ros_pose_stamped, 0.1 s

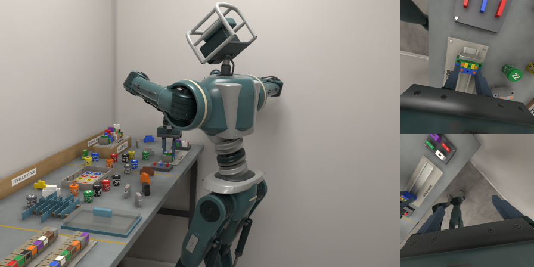R 328 -367 1082, 0 1 -100, -14 -99 -1, 110. L 388 -92 929, 0 1 -100, 90 43 0, 35. Base. Camera -830 1313 1457, 58 -78 -23, -80 -60 4
right_pose: {position: {x: 0.3276, y: -0.3667, z: 1.0820}, orientation: {x: -0.997, y: 0.071, z: 0.001, w: 0.006}}
right_gripper: {position: 0.1100}
left_pose: {position: {x: 0.3882, y: -0.0922, z: 0.9293}, orientation: {x: -0.534, y: -0.846, z: -0.004, w: 0.002}}
left_gripper: {position: 0.0349}
base: {forward: 0.0000, left: 0.0000, turn_left: 0.000}

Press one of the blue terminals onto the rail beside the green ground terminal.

right_pose: {position: {x: 0.3294, y: -0.3679, z: 1.0808}, orientation: {x: -0.997, y: 0.071, z: 0.002, w: 0.006}}
left_pose: {position: {x: 0.3883, y: -0.0934, z: 0.9124}, orientation: {x: -0.534, y: -0.846, z: -0.005, w: 0.003}}
left_gripper: {position: 0.0218}
base: {forward: 0.0000, left: -0.0001, turn_left: 0.000}
